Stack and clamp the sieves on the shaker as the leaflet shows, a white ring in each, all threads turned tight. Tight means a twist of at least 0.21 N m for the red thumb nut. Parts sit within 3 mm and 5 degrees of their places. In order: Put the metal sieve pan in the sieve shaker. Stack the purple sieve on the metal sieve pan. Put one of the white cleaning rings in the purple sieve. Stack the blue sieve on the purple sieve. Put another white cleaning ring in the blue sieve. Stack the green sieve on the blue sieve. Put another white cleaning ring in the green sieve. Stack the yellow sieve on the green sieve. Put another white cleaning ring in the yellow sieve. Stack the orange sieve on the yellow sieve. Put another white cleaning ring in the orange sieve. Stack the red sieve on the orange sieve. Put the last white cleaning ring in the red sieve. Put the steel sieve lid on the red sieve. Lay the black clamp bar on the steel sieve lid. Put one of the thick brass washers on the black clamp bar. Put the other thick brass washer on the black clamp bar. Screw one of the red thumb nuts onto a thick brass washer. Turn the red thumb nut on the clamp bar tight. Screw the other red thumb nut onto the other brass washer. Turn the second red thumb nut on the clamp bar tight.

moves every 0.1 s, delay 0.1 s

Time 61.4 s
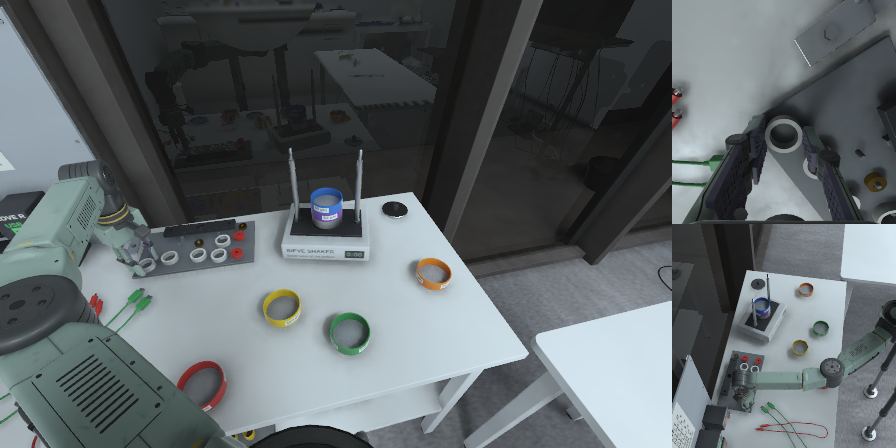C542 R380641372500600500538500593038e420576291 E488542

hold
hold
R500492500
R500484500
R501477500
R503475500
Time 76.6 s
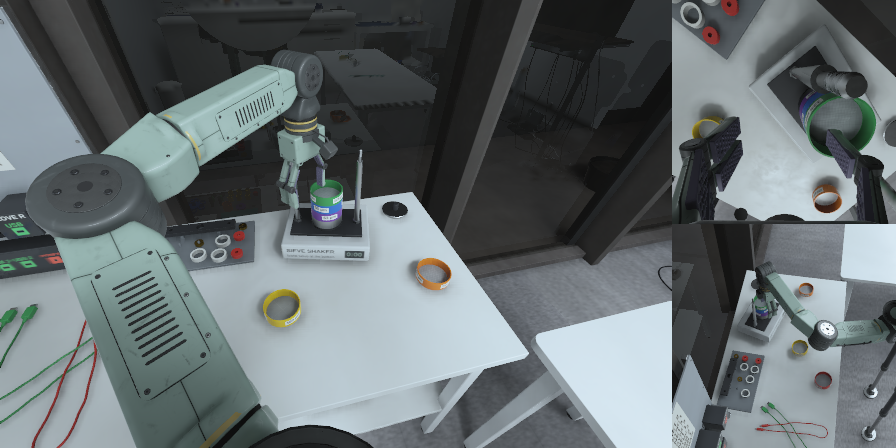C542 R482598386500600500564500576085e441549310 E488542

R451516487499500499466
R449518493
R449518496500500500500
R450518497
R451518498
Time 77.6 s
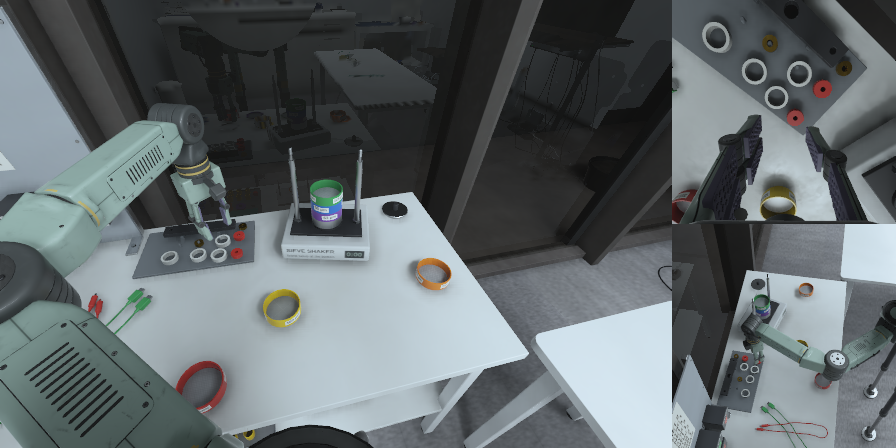C542 R427617379501600500565500576047e421562290 E488542

R450518499
R449518499
R453517499
R461515499
R472511499
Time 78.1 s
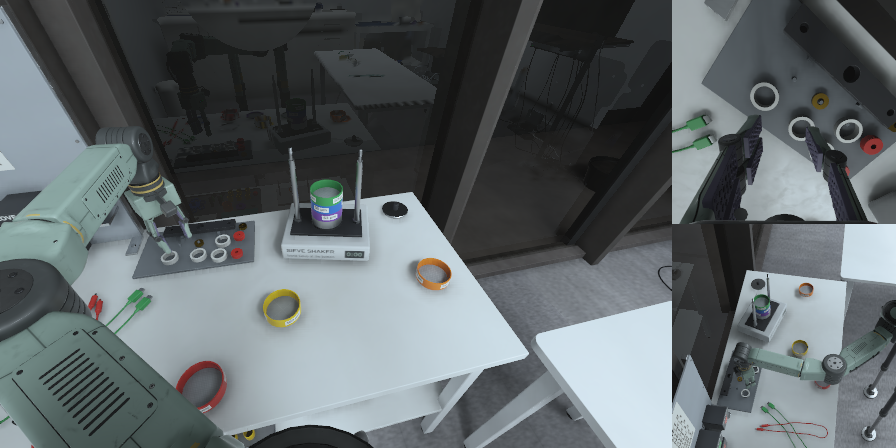C542 R400627378501600500565500576047e420569290 E488542

R481507499
R489503500
R495502501
R498501501
hold
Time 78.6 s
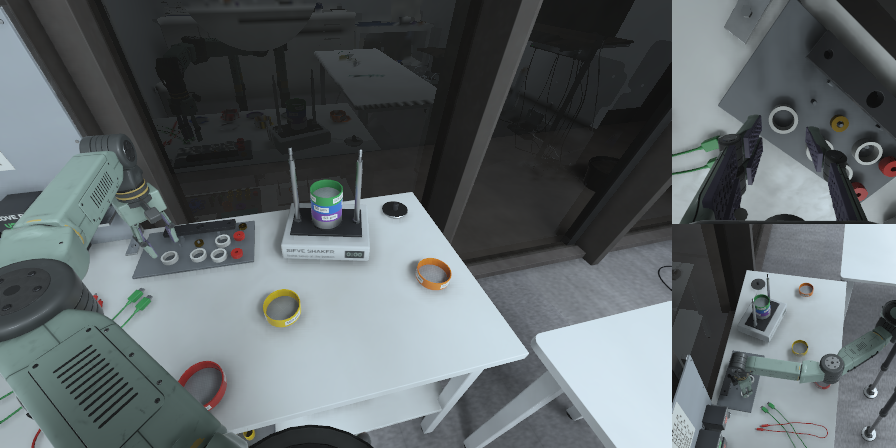C542 R392630378500600500565500576047e421571292 E488542

hold
hold
R500508500
R499517500
R500521500
R500519500
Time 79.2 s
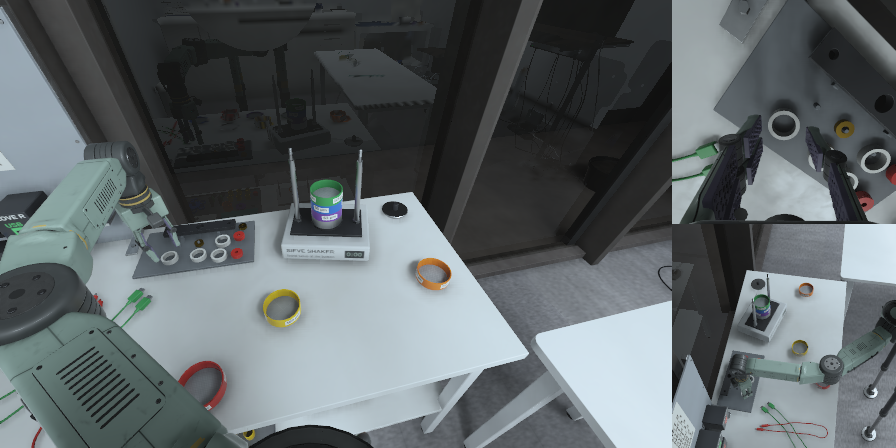C542 R392635378500600500565500576047e421573292 E488542

R500514500
R500510500
R500505500
hold
hold
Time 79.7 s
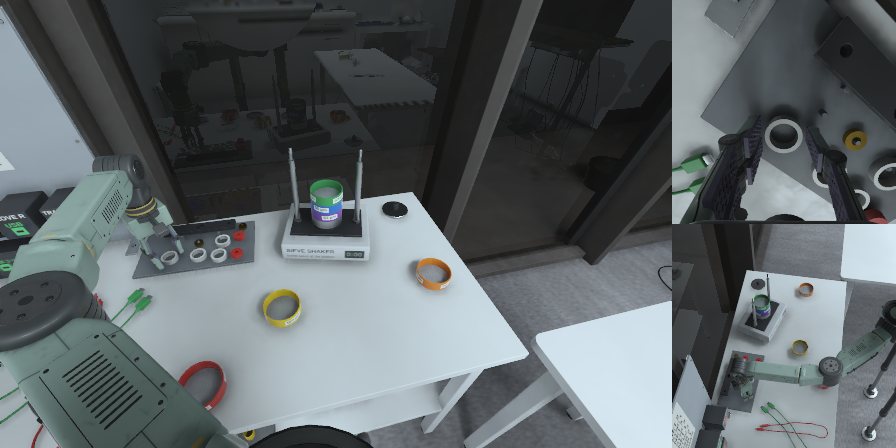C542 R392641378500600500565500576047e421576292 E488542

R500500500500500500484
hold
hold
hold
hold
hold
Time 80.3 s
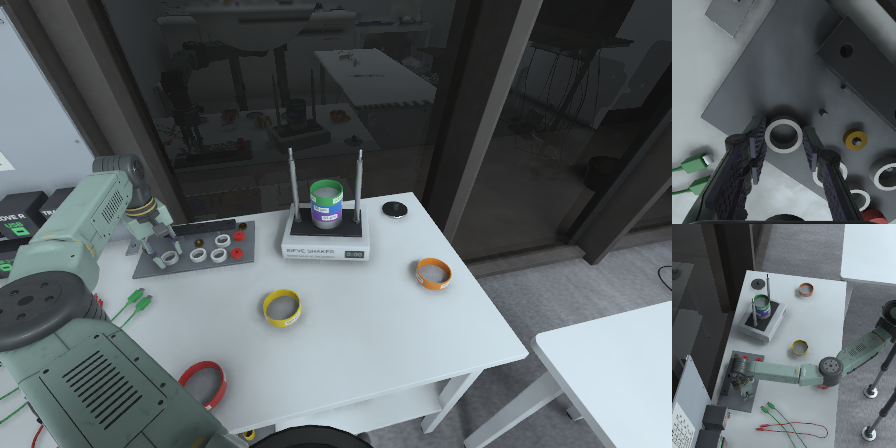C542 R392641378500600500565500576038e421576292 E488542

R500500500500500500490
hold
hold
hold
hold
R500491500
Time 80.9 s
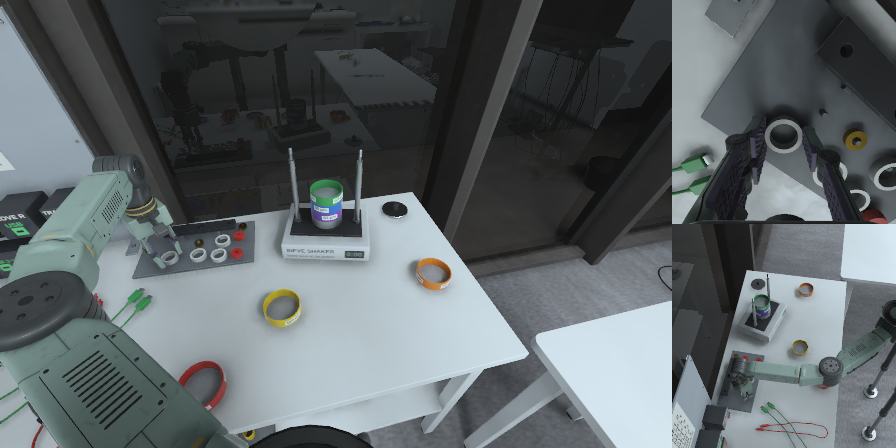C542 R392641378500600500565500576038e421576292 E488542

R500483500
R501476500
R504474500
R516473499
R530474498
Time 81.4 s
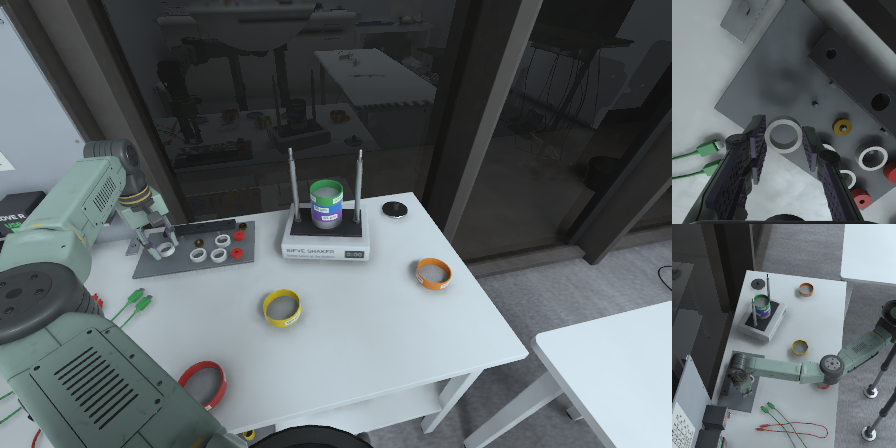C542 R393631378500600500565500576038e421571292 E488542

R540475498
R546477497
R549478497
R550478498
R550477498
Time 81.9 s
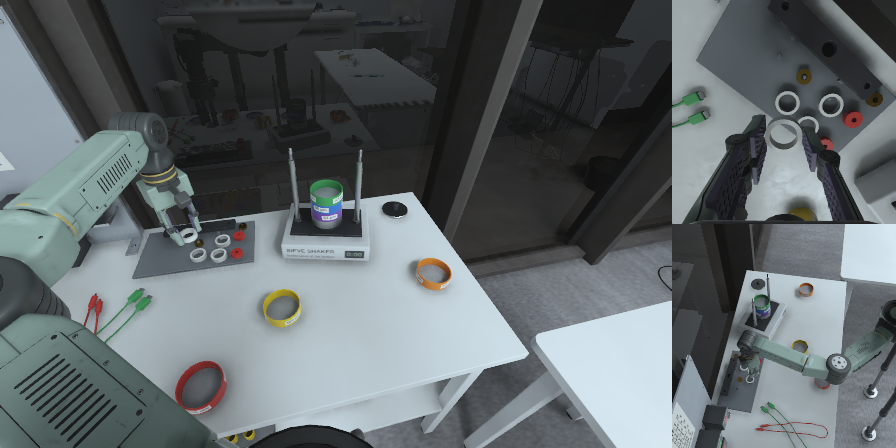C542 R415617377499600501565500576038e419563287 E488542

R550477497
R551477498
R550477498
R550479500
R551479503
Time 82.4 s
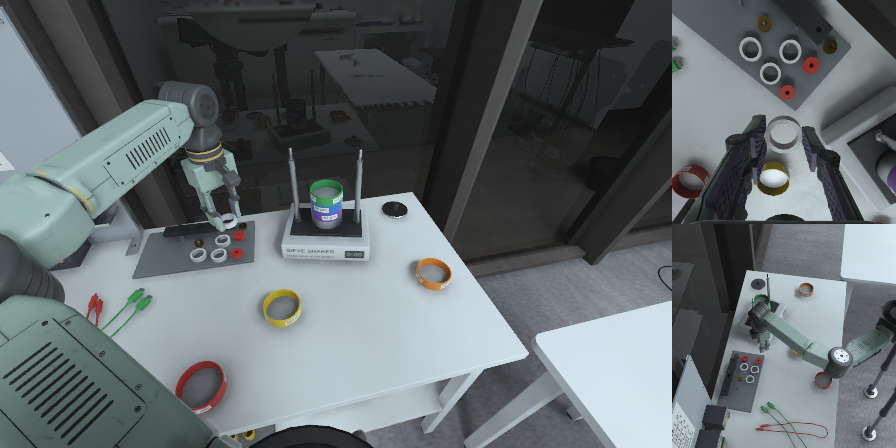C542 R442605376499600500565500576038e422555288 E488542

R552482508
R550485513
R548489520
R548492526
R546496530
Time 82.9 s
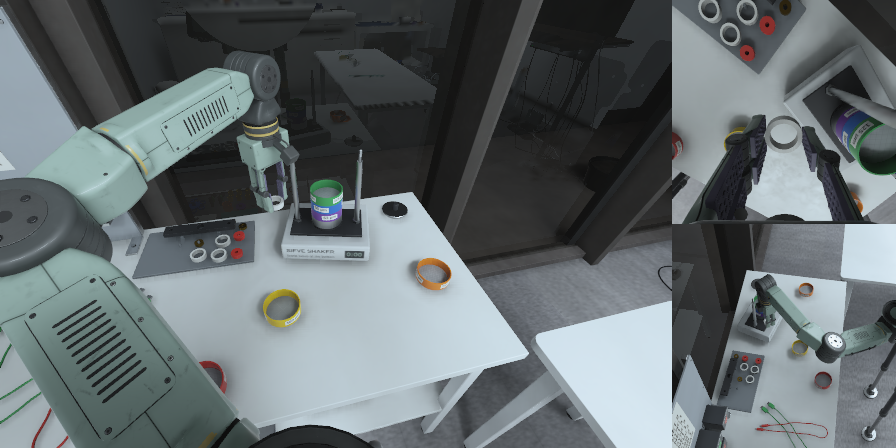C542 R470595381500600500564500576038e433549301 E488542

R542499532
R536500530
R530501525
R520501518
R511500511
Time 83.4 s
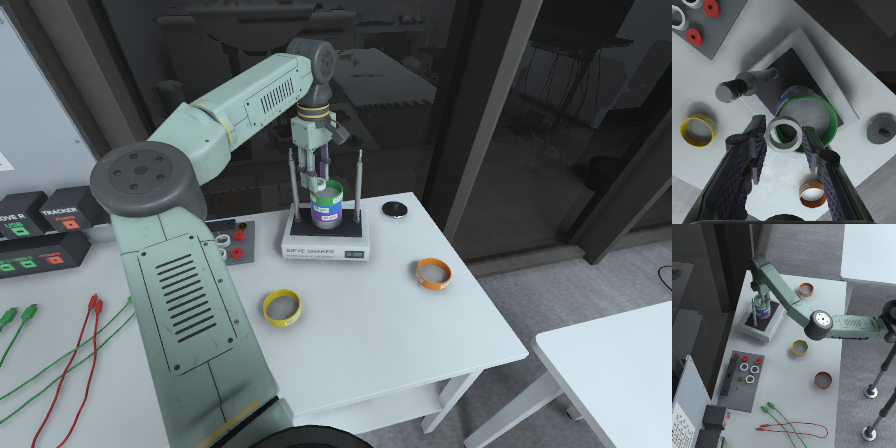C542 R492594397500600499565501576038e452550318 E488542

R506500506
R504500504
hold
hold
hold
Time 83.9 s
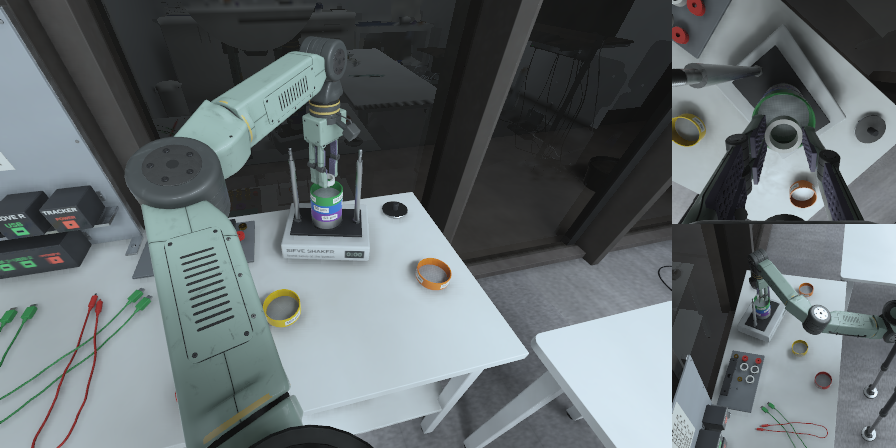C542 R496594401500600500565500576038e457550321 E488542

hold
R500507501
R500514501
R500516501
R500514500
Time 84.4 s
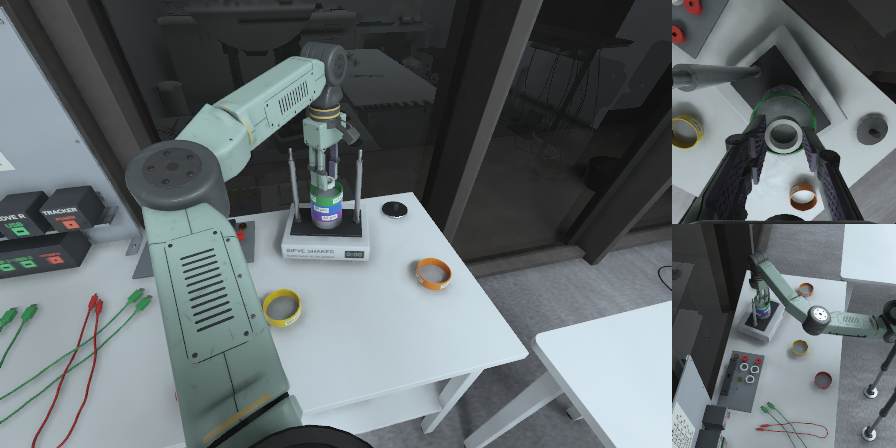C542 R496597401500600500565500576038e456552321 E488542

R500511500
R500511500
R500509500
R500508500
hold
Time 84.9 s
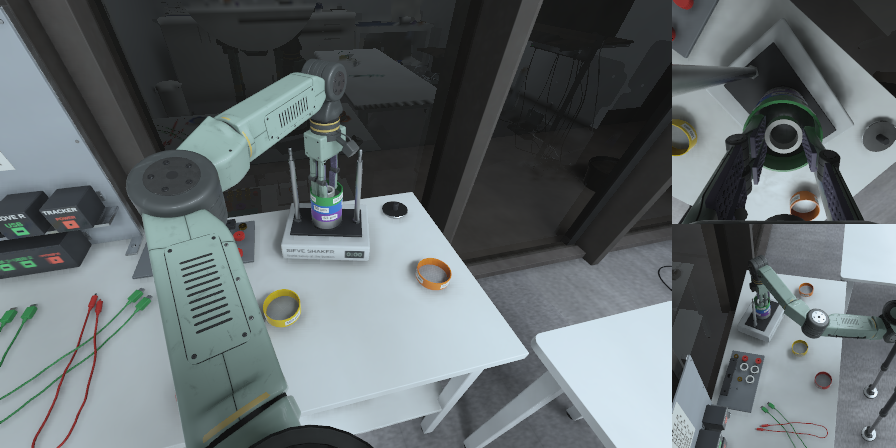C542 R496604401500600500565500576038e455555322 E488542

hold
hold
R500500500500500500510
R500500500500500500503
hold
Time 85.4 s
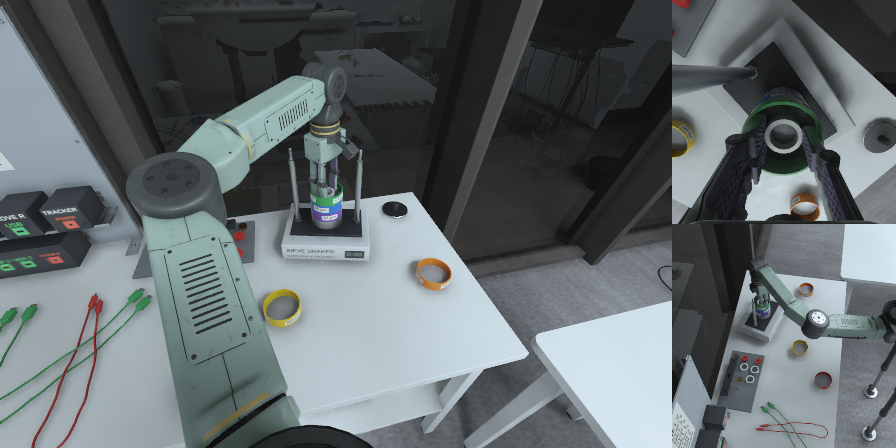C542 R496605401500600500565500576039e454555322 E488542

hold
hold
hold
R500492500
R500484500500500500540
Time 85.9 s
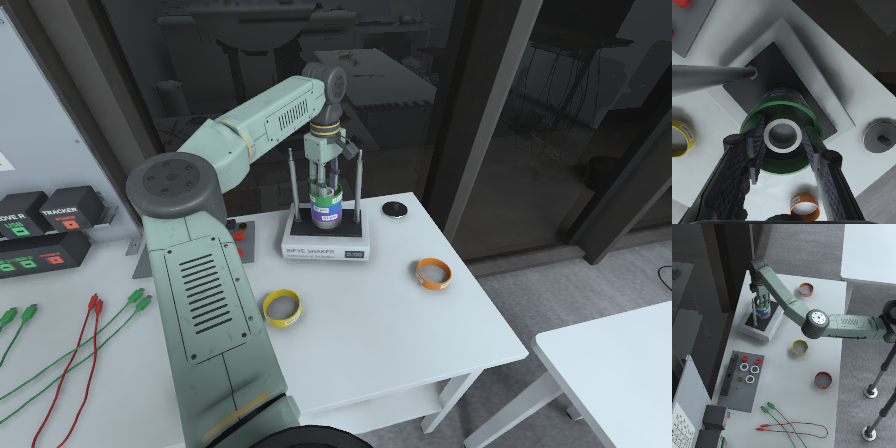C542 R496605401500600500565500576041e455555322 E488542

R500479498500500500540
R498481494500500500540
R493486483500500500540
R489492472500500500540e475488479
R485500462500500500533
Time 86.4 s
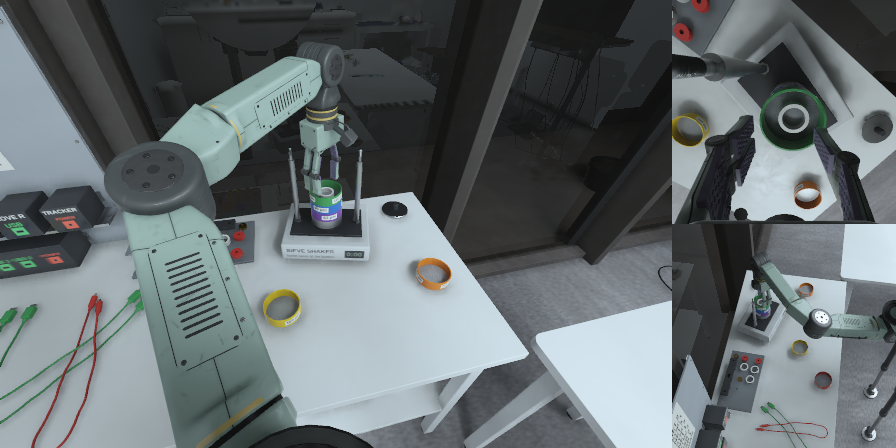C542 R494595396500600500565500576068e453550319 E488542

R482508456
R482516456
R483522457
R484527458
R484528460
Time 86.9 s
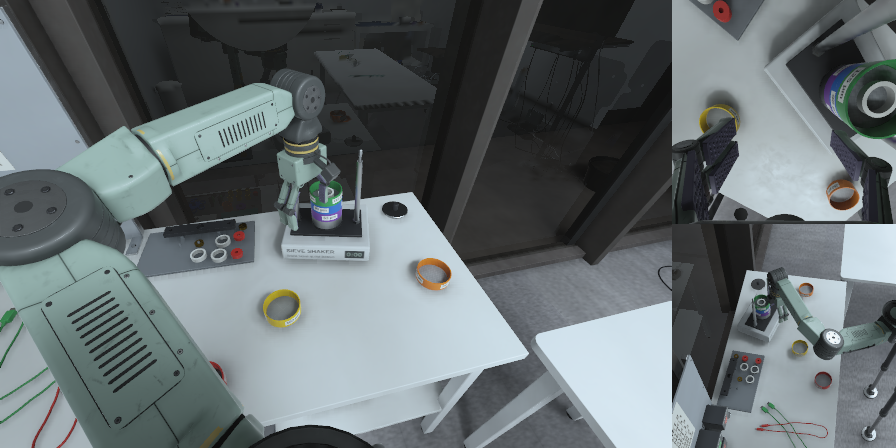C542 R485603373500600501565499576096e433549301 E488542

R484529461
R485530461
R485530461
R485529463
R487525468
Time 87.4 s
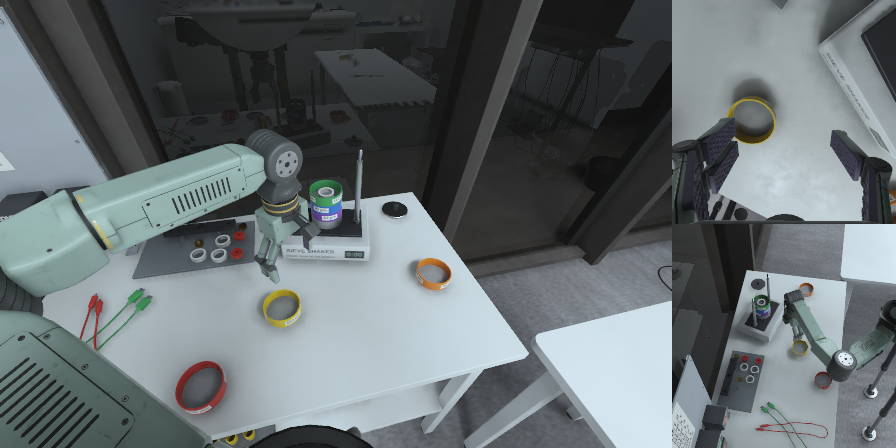C542 R476619351500600501565499576096e419555283 E488542

R491518476
R494513483
R496508490
R497505494
R498503496
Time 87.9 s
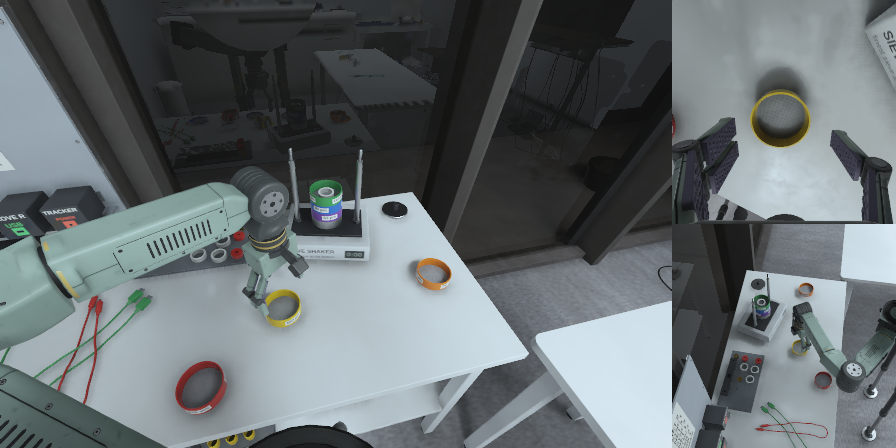C542 R472627341500600501565500576096e414559272 E488542

hold
hold
hold
R500510500
R500521500
R500526500
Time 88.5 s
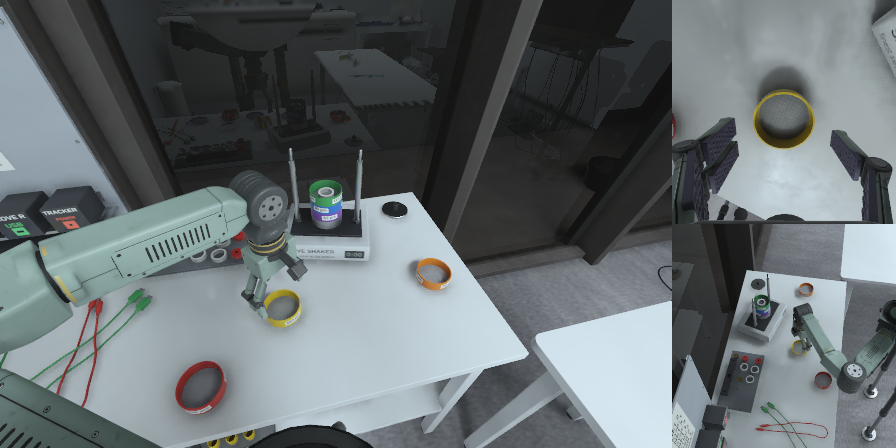C542 R472630340500600500564500576096e413560271 E488542

R500525500
R500518500
R500512500
R500506500
R500502500
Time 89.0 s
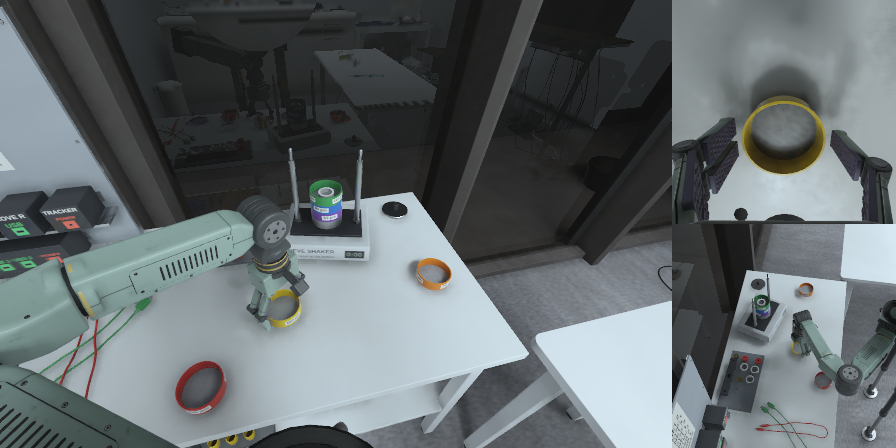C542 R472641340500600500565500576096e413566273 E488542

hold
R500500500500500500479
hold
hold
hold
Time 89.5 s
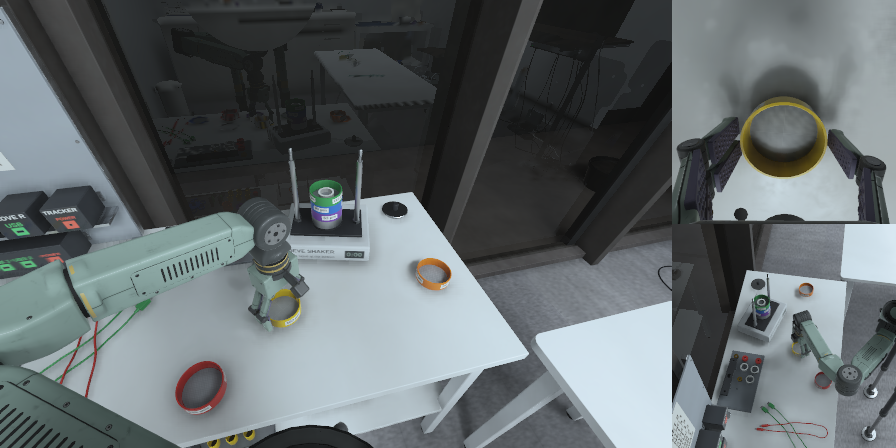C542 R472642340500600500565500576087e413566273 E488542

hold
hold
hold
R500500500500500500494
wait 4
R500491500
R500481500
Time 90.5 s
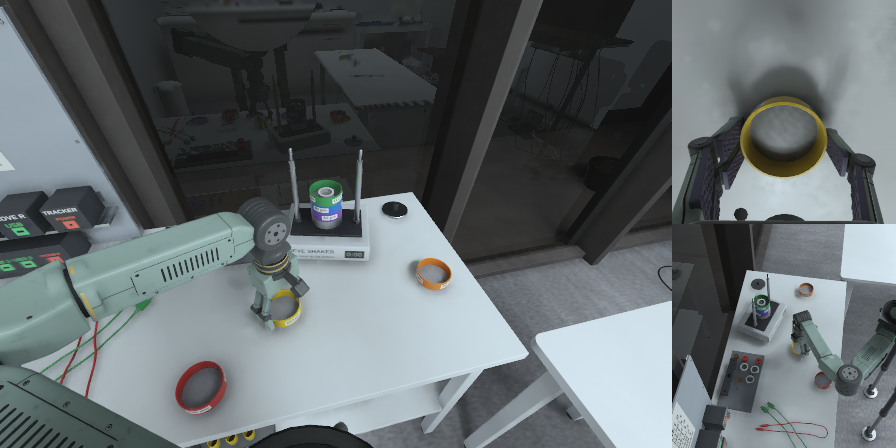C542 R472641340500600500565500576080e413566273 E488542

R499473500
R500468502
R504464510
R508463518
R510461525
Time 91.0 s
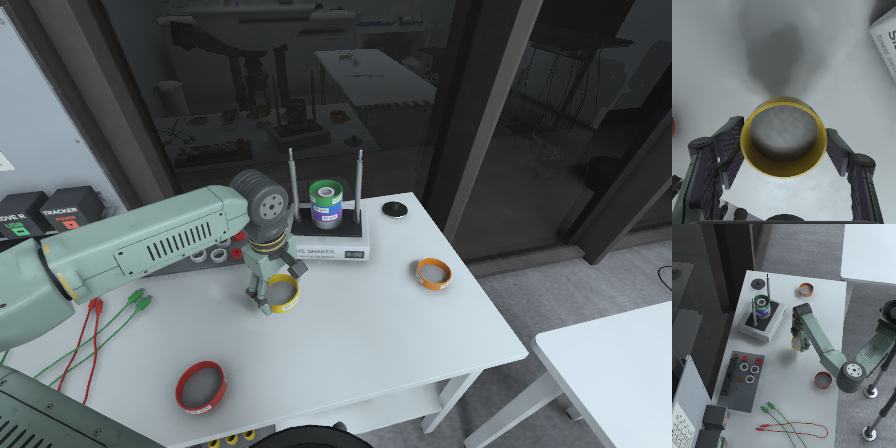C542 R473626342500600501565500576080e414559273 E488542

R512460531
R513462533
R514462535
R515466538
R516472541
